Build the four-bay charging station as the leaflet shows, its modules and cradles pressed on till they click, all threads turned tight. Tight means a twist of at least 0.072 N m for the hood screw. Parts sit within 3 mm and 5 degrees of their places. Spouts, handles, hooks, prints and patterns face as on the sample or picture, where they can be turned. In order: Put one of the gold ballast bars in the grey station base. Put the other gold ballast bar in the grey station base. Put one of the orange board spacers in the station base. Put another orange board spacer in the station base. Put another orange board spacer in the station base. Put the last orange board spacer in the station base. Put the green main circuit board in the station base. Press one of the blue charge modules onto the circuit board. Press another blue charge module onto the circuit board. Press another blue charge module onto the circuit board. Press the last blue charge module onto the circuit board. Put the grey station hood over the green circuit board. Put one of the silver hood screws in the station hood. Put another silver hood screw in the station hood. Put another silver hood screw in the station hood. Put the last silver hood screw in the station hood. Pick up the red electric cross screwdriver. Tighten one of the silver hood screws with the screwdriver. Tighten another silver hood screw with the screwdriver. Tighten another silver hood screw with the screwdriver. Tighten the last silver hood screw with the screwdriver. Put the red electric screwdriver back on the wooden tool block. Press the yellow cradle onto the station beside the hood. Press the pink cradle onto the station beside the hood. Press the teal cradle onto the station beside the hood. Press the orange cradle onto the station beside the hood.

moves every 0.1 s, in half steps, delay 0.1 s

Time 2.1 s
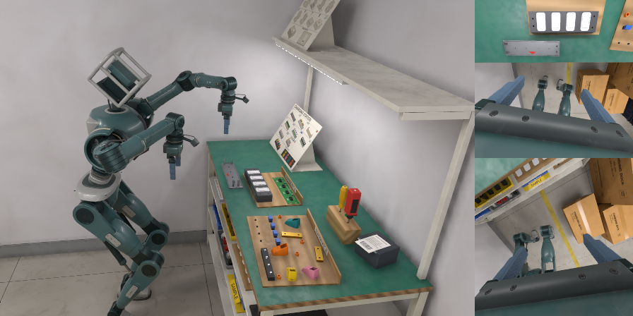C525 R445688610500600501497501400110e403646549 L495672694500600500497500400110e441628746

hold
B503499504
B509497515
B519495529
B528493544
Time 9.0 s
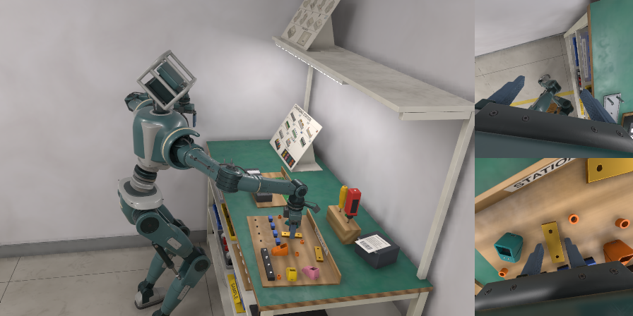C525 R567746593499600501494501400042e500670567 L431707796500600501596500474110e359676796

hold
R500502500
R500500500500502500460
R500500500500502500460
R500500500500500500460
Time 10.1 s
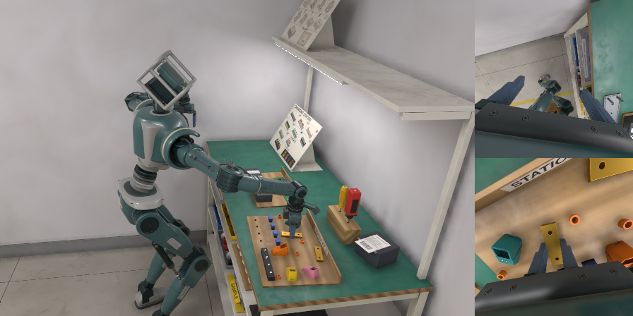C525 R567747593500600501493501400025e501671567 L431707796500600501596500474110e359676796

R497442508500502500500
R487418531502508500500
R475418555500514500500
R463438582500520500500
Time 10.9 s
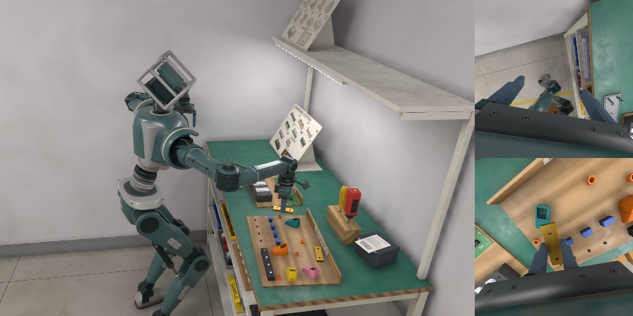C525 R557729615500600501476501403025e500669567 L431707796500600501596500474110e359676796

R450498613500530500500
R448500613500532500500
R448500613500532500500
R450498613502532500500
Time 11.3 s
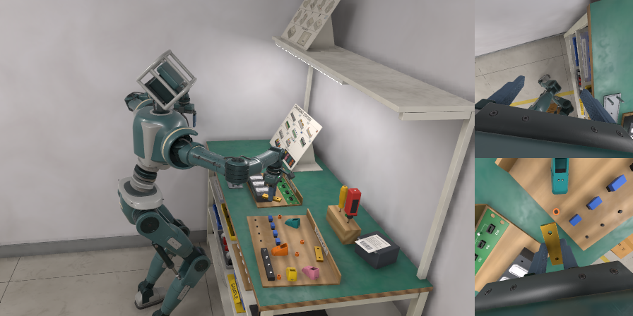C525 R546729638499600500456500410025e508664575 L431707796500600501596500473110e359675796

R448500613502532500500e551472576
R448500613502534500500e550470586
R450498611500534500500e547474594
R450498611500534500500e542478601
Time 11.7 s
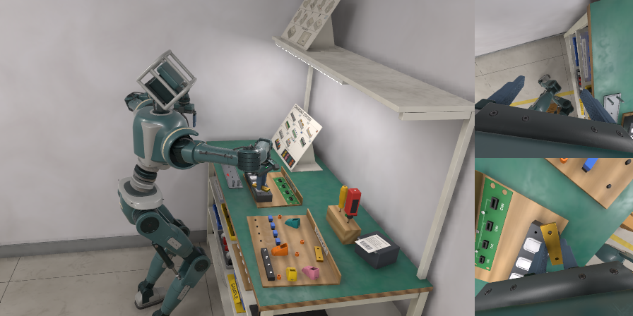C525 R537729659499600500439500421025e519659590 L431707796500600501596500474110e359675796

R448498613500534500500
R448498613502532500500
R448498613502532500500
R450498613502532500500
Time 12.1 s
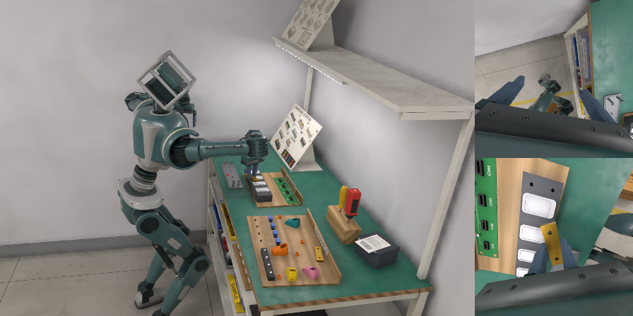C525 R525729685499600500420499440025e527655613 L431707796500600501596500474110e359676796

R448498613500530500500e501490620
R448498611500528500500e491492621
R450498611500528500500e483496616
R448502611502526500500e475504615
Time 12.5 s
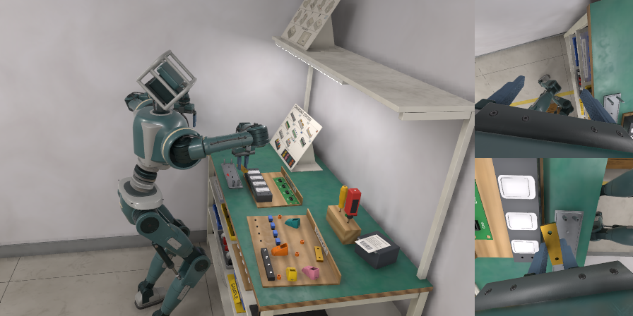C525 R514729708499600499409499459025e528654638 L431707796500600501596500474110e359675796

R450506611502524500500
R453520601502522500500
R462534584502518500500
R475548557502512500500
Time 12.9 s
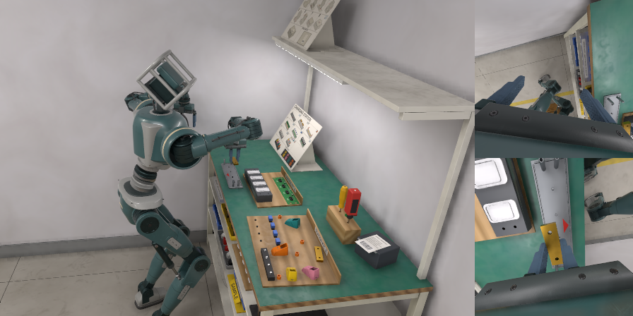C525 R504731731498600499403498476025e521656661 L431707796500600501596500474110e359675796

R489552531500508500500 L500500500
R497546512
R500530504
R502514500
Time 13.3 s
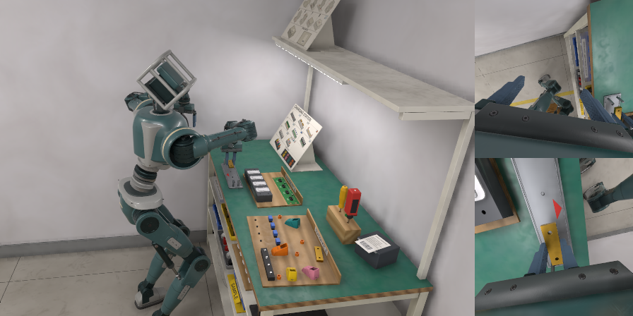C525 R500741740498600499402498483025e517663671 L431707796500600501596500473110e359676796

R502504498
hold
hold
R500502498
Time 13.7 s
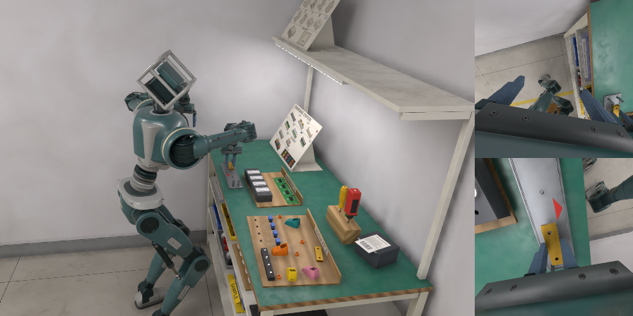C525 R500743740498600500402498482025e517664671 L431707796500600501596500474110e359676796

R498508498502500498500
R498514498
R500518500
R500516500
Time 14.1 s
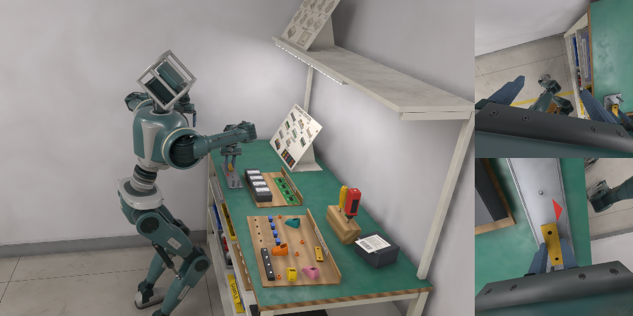C525 R500745739499600500402499483025e517665671 L431707796500600501596500474110e359676796

R500512500
R500506500
hold
hold
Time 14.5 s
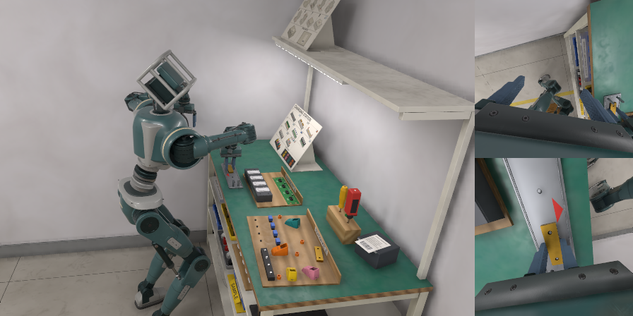C525 R500747739499600500402499482025e517667671 L431707796500600501596500474110e359676796

R500500500500498500510
R500500500500500500509
hold
hold
R500484500
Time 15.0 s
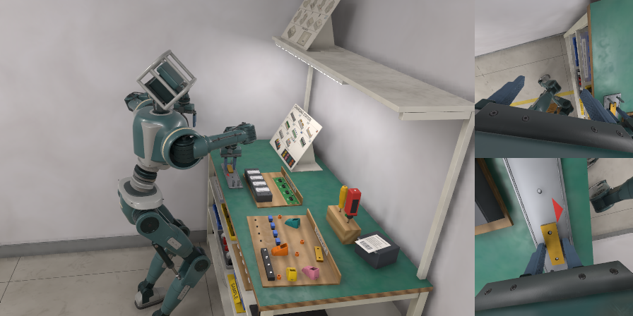C525 R500747739499600500402499482034e517667671 L431707796500600501596500474110e359676796

R500454500
R507426485500504500540
R520412460500512500540
R536424430500520502540e531442421
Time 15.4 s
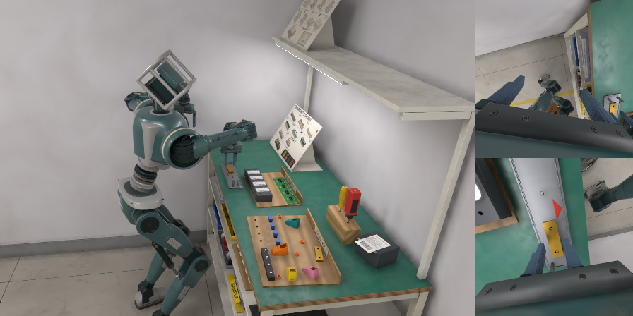C525 R500739738499600501401499483034e518662669 L431707796500600501596500474110e359676796

R547452405502524502540
R556478390502526500540
R560494386500528500538
R560500386500530502500
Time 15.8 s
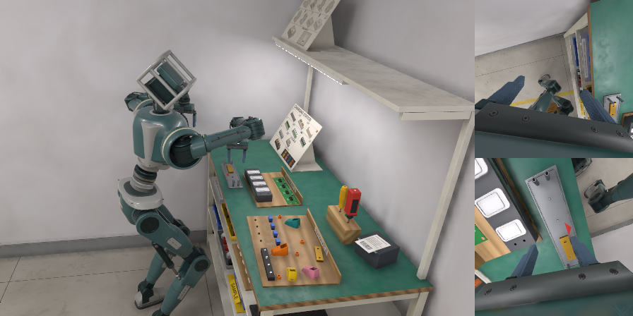C525 R509727720499600502400499499070e525652649 L431707796500600501596500473110e359676796

R559502384502532500500
R557500384502532500500e499494378
R558500386502534500500
R558500388502534500500
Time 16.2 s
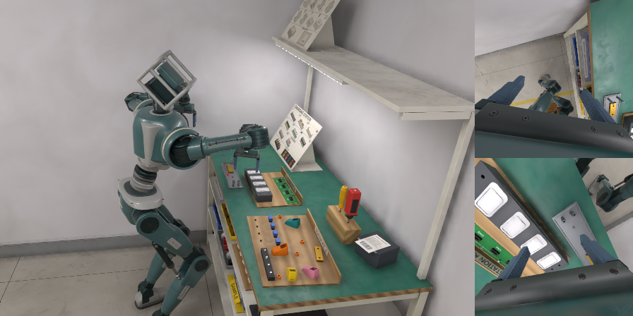C525 R521727696500600504402499522099e528652623 L431707796500600501596500474110e359676796

R560502386500536498500
R559500384500536498500
R559500384502538498500
R560500386502538498500e453522402
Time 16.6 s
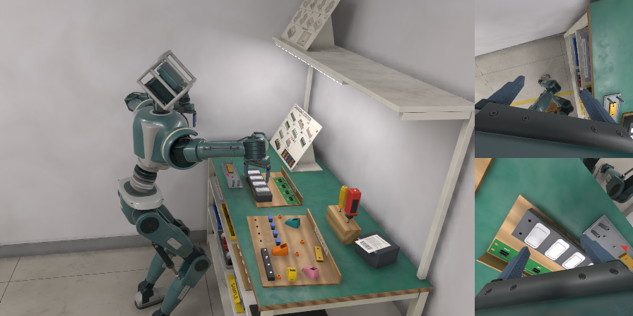C525 R532727676501600505410499543099e522655598 L431707796500600501596500474110e359676796

R560500386502538498500e450520416
R560500386502538498500
R558500386502538498500
R560500386500538498500
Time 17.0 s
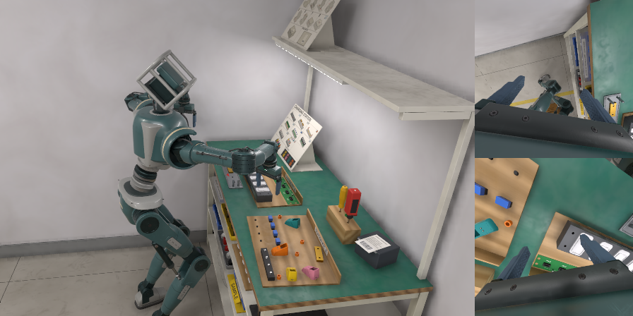C525 R545727652504600507425499566099e512660579 L431707796500600501596500473110e359676796

R560500386500536498500
R560500386502536498500
R557500384502536496500
R559500384500536496500
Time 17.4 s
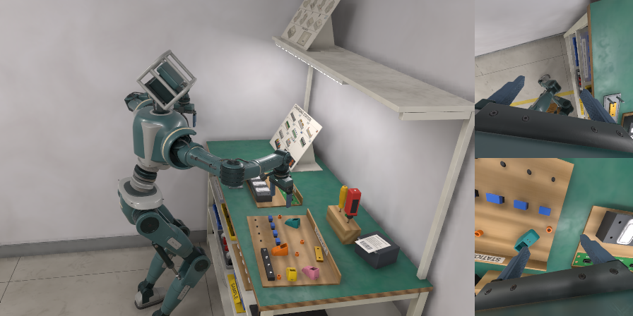C525 R559727625508599507448498586099e502666568 L431707796500600501596500474110e359676796

R560498386500534496500
R560498386500532498500
R560500386500530496500
R560500386500530496500
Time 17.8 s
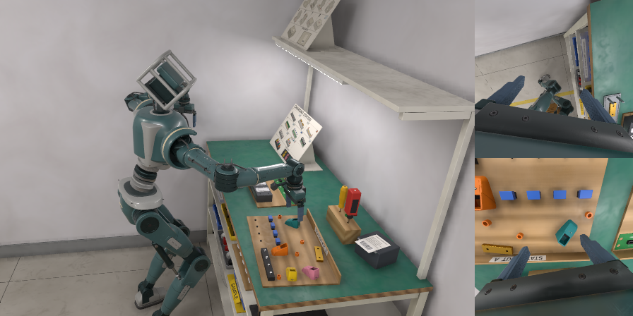C525 R569727604511599506468498595099e498669565 L431707796500600501596500474110e359676796

R560500386498528496500e520488516
R558502390498526496500e530484525
R555510398500522496500
R544524417500518496500
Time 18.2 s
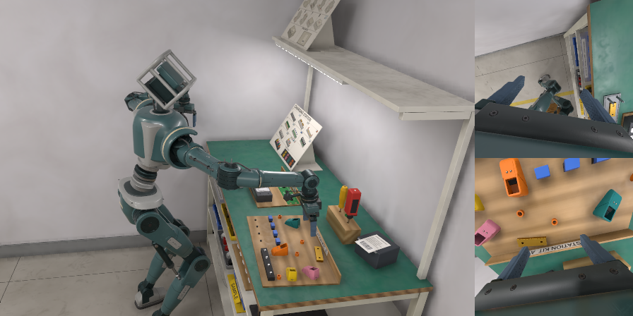C525 R582727580513599503489499599099e501667568 L431707796500600501596500474110e359675796

R533538443498512498500
R521540468498508498500
R511534487
R504522498
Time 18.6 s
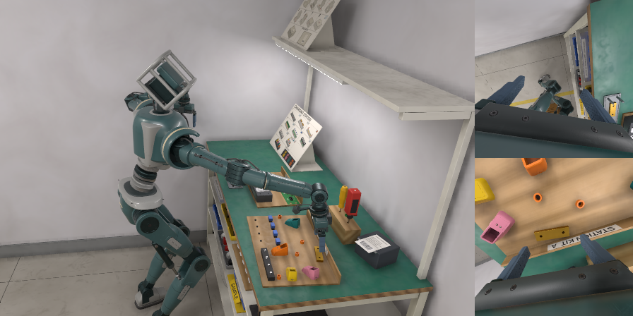C525 R590734563515599501502499600099e509668575 L431707796500600501596500474110e359676796

hold
hold
hold
R500504500500504500500
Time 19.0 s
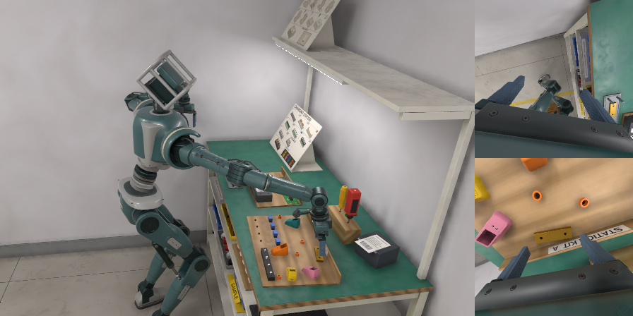C525 R591737563516599500502499600099e510669576 L431707796500600501596500474110e359676796

R502512500500508500500
R502528500500508500500
R502540500
R500538502
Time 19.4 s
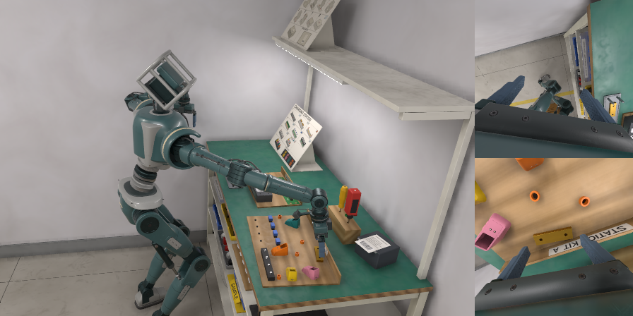C525 R591740563516599500506499600099e510669576 L431707796500600501596500474110e359676796

R500528502
R500520500
R500514500
hold
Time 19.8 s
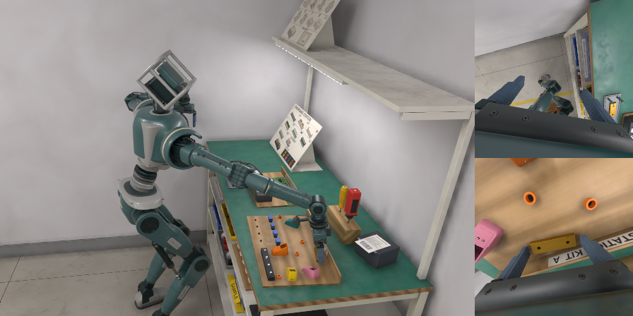C525 R591746563516599500507499600099e512672578 L431707796500600501596500474110e359676796

R500502500
R500500500500500500460
R500500500500500500460
R500500500500500500460
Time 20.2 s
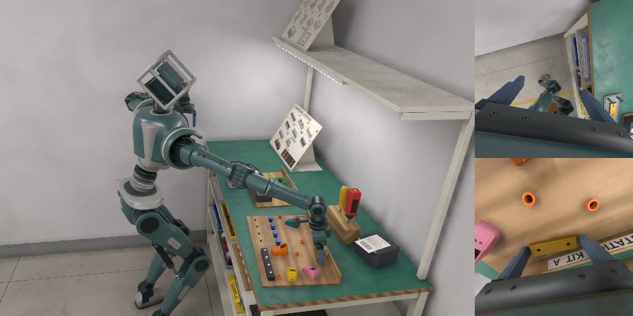C525 R591747563516599500507499600099e512672578 L431707796500600501596500474110e359676796

R500500500500500500460
R500500500500500500490
R500500500500500500490
R500500500500500500490
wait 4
R498470502500498500500
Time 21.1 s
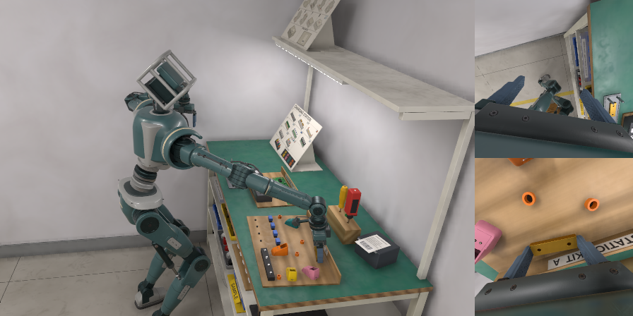C525 R591747563516599500507499600084e512672578 L431707796500600501596500474110e359676796

R495438509500492500500
R483416532500478500500
R467418557500462502500
R454442585500450502500
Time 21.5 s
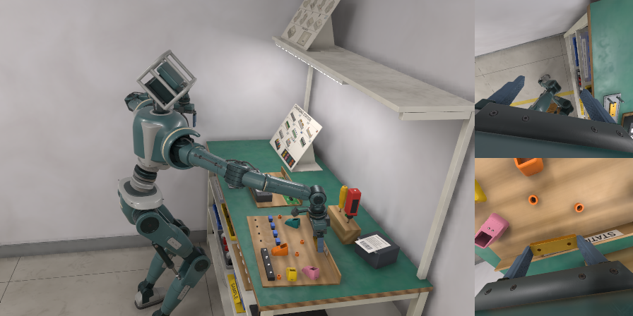C525 R589735568516599501496500600084e508669574 L431707796500600501596500474110e359676796

R443470604502444502500
R436488612502438500500
R436496614502434500500
R436500612500430502500
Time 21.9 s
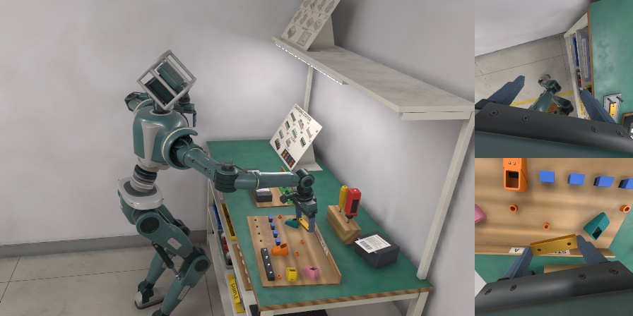C525 R577729589514599507455500590084e498669565 L431707796500600501596500474110e359676796

R436502610500428502500
R438500606502428502500
R439500604502430502500
R441500602500428502500
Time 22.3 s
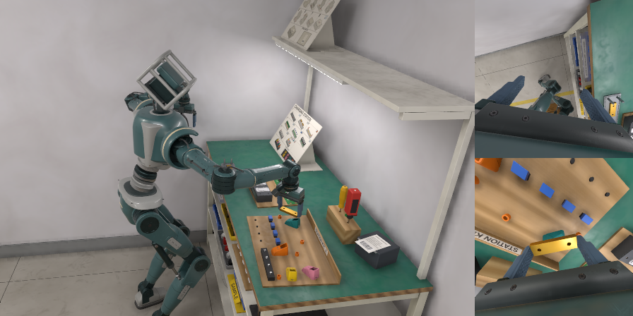C525 R565729608510599512421500562084e496670564 L431707796500600501596500474110e359676796

R443502600500428502500
R443500596502430502500e528482523 Le500500502
R445500596502430502500
R445498594500430500500
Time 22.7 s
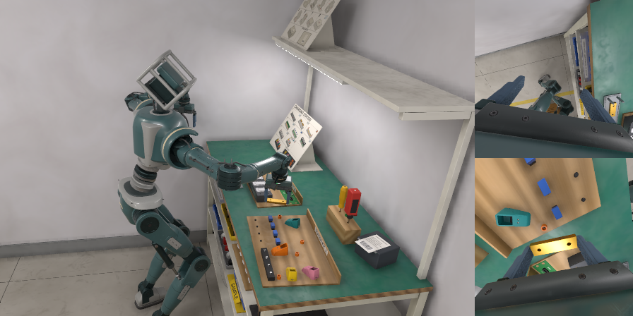C525 R553729629501599515401499515084e500668567 L431707796500600501596500473110e359676796

R443500594500430500500
R445498594502430502500
R445498594502430502500e550474560
R443498596500430500500e553472571
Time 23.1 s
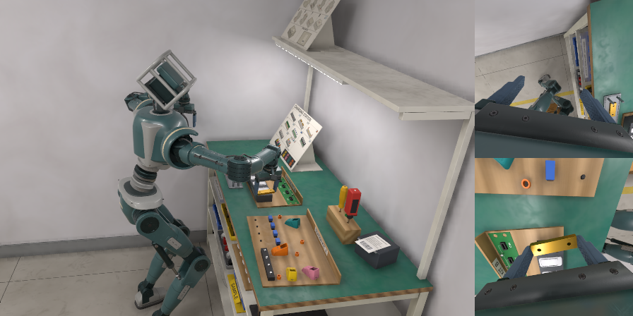C525 R540729651493599514409499458084e509664575 L431707796500600501596500474110e359676796

R443498596500430500500e552474580
R441500598500430500500e551478590
R441500602502430500500e547482598
R440498606502432502500e542484609
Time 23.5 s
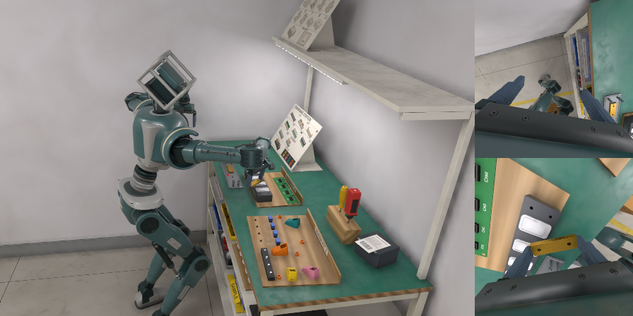C525 R527729671487599508442499419084e520659592 L431707796500600501596500474110e359676796

R438498606500434502500
R438500608500436500500
R438504606502438500500
R443518598502446500500
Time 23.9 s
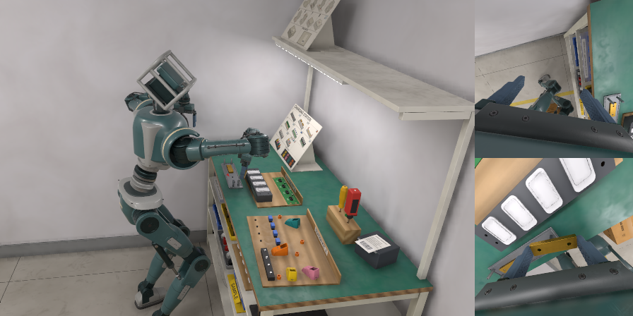C525 R515729693484599501486499401084e528656617 L431707796500600501596500474110e359676796

R452532583502456500500e500516606
R467548557502468500500e497522577
R481554534500480500500e497524551
R493546515500490500500e500528522
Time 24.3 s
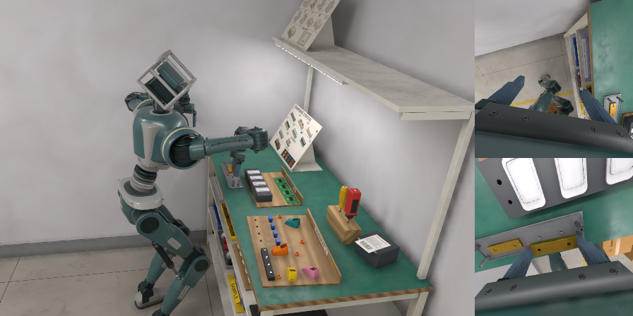C525 R505737709484599497516500401084e529660639 L431707796500600501596500474110e359676796

R498530504e501518508
R500514500e500504502
hold
R502498500
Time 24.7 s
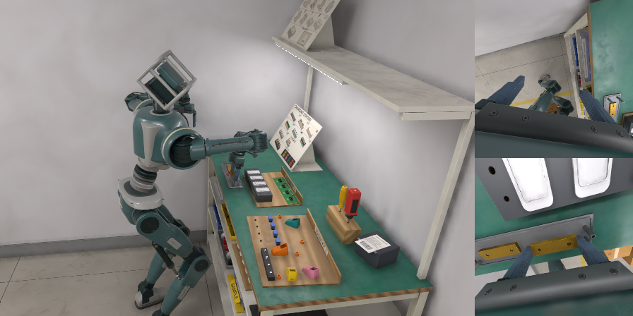C525 R505742710484599497518500402084e529664642 L431707796500600501596500474110e359676796

hold
hold
hold
R498504500
R498508498
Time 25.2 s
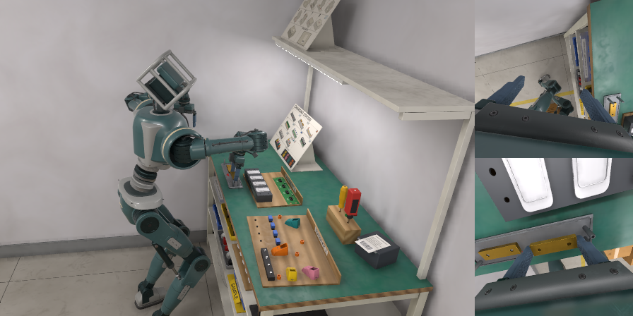C525 R505742710484599497518500402084e529663642 L431707796500600501596500474110e359676796

R498514498
R500518500
R500516500
R500512500
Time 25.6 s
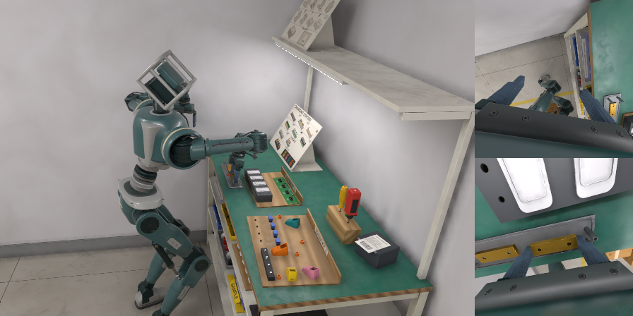C525 R505745710484599497518500402084e529665643 L431707796500600501596500474110e359676796

hold
R500502500
hold
hold
R500500500500500500510
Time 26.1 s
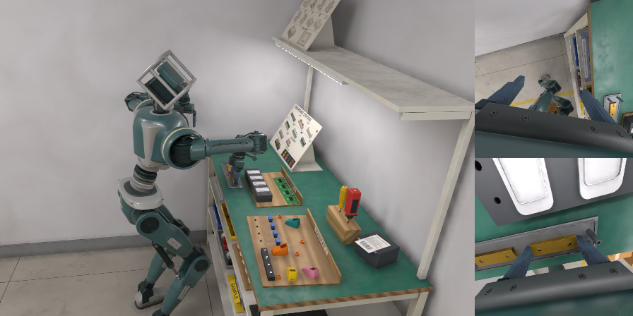C525 R505747710484599497518500402084e529666643 L431707796500600501596500474110e359676796

R500500500500500500508
hold
hold
R500484500
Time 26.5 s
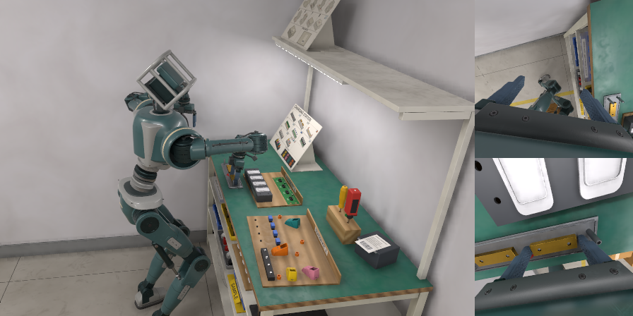C525 R505747710484599497518500402092e529666643 L431707796500600501596500474110e359676796

R500456500
R507430487502508500460
R521414466500522498460
R540422438500538496460
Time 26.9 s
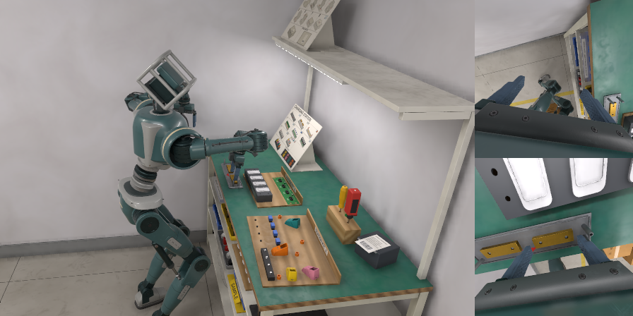C525 R505739709484599498517500401084e529662640 L431707796500600501596500474110e359676796

R554448417500546496460
R563476400500552496463e491482380
R566494393498556496500e483492379
R568500393497560494500e475502386
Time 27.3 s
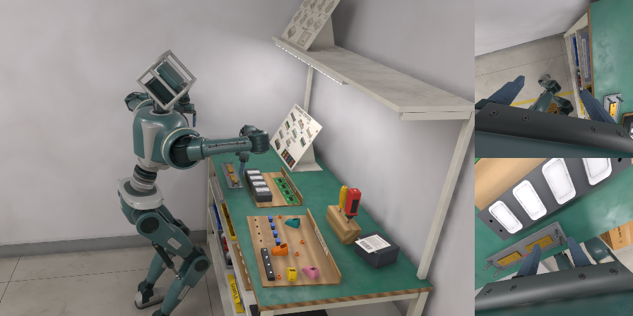C525 R515727693487599502485500401048e528655619 L431707796500600501596500474110e359676796

R568502393495562494500e468506391
R569500395495564494500e462508399
R567500395496564496500e459512407
R566500393496564496500
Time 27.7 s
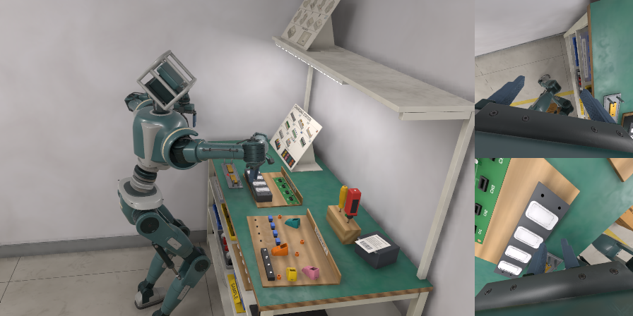C525 R530727671492600505444500417029e522656596 L431707796500600501596500474110e359676796

R566500391494562497500
R568500393493560495500
R568502393494558497500
R565512396494552499500
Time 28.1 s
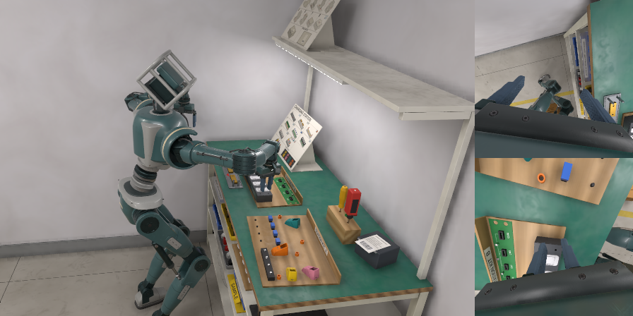C525 R544727649497600504413500451029e513661580 L431707796500600501596500473110e359676796

R557528404494546499500
R545546425496536498500
R530558453498524498500
R516556476498514498500e502506502
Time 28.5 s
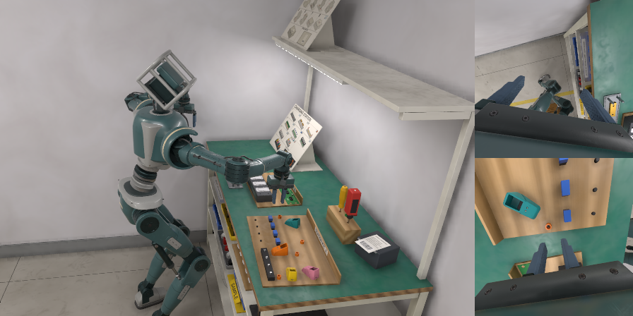C525 R556733629499600502402499483029e507665573 L431707796500600501596500474110e359676796

R505544491
R502526498
R500512500
hold
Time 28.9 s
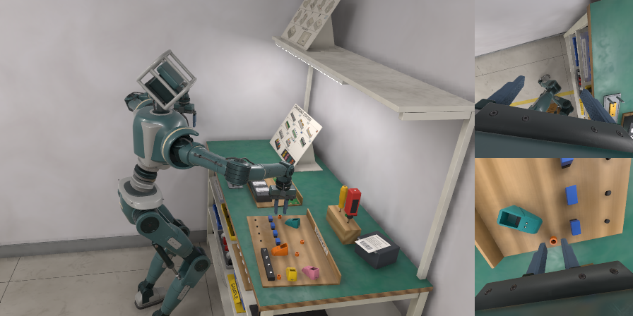C525 R558742626499600501401499489029e508666574 L431707796500600501596500474110e359676796

hold
hold
R500510500
R500522498
R500524498
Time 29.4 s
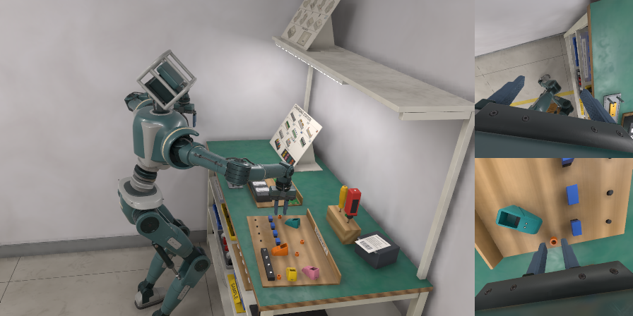C525 R558743626500600501401500489029e508667574 L431707796500600501596500474110e359676796

R500518500
hold
hold
hold
